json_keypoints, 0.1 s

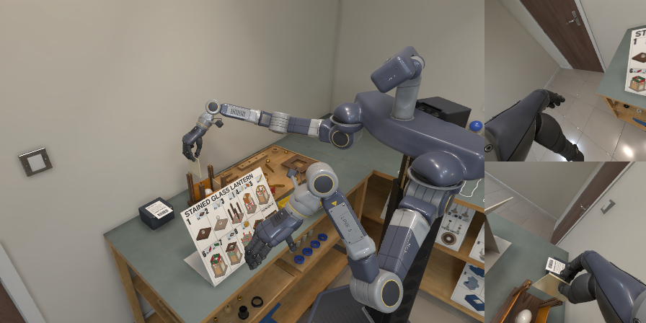R 651 -476 300, 6 3 -100, 95 30 7, 0, tips 14 40 124, 24 52 126, 6 54 125, -10 43 56, -22 42 51. L 536 210 362, 0 0 -100, -100 0 0, 96, tips 15 12 123, 21 -106 124, 4 -106 125, -13 -107 122, -28 -104 102. Base. Camera 733 759 963, -20 -84 -49, -96 26 -4
{"right": {"points": [643.9, -479.2, 419.8, 641.7, -479.0, 299.4, 660.7, -472.9, 300.8], "thumb": [14.3, 39.8, 123.9], "index": [23.9, 52.4, 125.6], "middle": [5.8, 54.2, 124.9], "ring": [-10.0, 43.3, 55.8], "little": [-22.0, 42.2, 50.7]}, "left": {"points": [535.9, 209.6, 481.7, 477.6, 209.7, 361.8, 593.6, 209.8, 361.5], "thumb": [15.0, 12.0, 123.1], "index": [21.1, -105.7, 124.2], "middle": [4.0, -106.2, 125.3], "ring": [-12.5, -106.9, 121.6], "little": [-28.1, -104.4, 102.2]}, "base": [0.0, 0.0, 0.000]}

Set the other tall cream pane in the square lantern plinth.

{"right": {"points": [648.3, -471.6, 413.8, 646.6, -472.2, 293.4, 665.3, -465.2, 294.8], "thumb": [15.8, 50.6, 120.0], "index": [22.3, 46.1, 123.3], "middle": [5.8, 50.6, 123.2], "ring": [-10.2, 43.6, 55.6], "little": [-21.6, 42.2, 50.6]}, "left": {"points": [535.3, 209.5, 482.0, 477.1, 209.6, 362.2, 593.1, 209.6, 361.9]}, "base": [0.1, -0.1, -0.001]}
